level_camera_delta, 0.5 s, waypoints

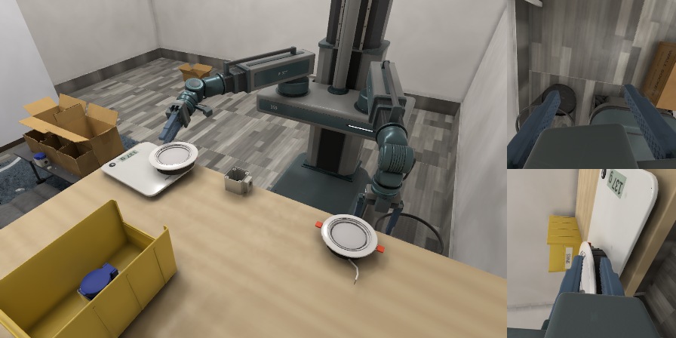R -267 468 746, -25 24 -94, 6 97 23, 21. L 325 648 564, 0 100 0, -96 0 26, 80. Camera 1262, -1 61 79, 100 1 0

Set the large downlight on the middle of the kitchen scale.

R506491521496500501500 L500500500
